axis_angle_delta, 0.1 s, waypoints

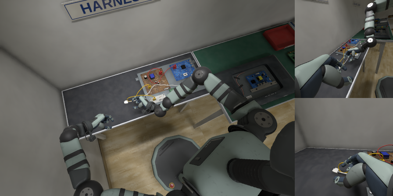R 558 36 63, 45 66 -61, 84 -53 4, 21, tips 12 16 104, 13 63 105, 5 37 62, -8 34 56. L 514 218 189, -50 -34 -80, -56 83 -1, 12, tips 13 -22 104, 12 -57 105, 5 -37 62, -8 -34 55. Base. Camera 280 179 985, 25 -24 -94, -67 -74 1

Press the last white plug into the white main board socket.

right position: 0.0 0.0 0.0; gripper: 2.1; thumb: 0.0 -0.1 0.0; index: 0.0 0.0 0.0; middle: 0.0 0.0 -0.1; ring: 0.0 0.0 0.0
left position: 0.0 -0.1 0.0; rotation: 0.40 0.08 0.91 0.4; gripper: 1.2; thumb: 0.0 0.0 0.0; index: 0.0 0.0 0.0; middle: 0.0 0.0 0.0; ring: 0.0 0.0 -0.1
base: 0.0 0.0 0.0
